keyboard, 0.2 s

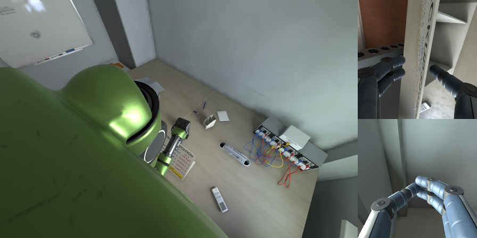R 669 352 -77, 69 -13 71, -70 11 71, 0, tips 0 -3 144, 12 6 146, -12 5 146. L -9 824 336, -31 87 -38, 55 49 67, 40, tips 0 29 145, 12 -28 147, -12 -28 147. Base. Head 50 55. Camera 1824, 0 82 57, 100 0 0

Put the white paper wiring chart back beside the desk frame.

L> d5 r13 w6
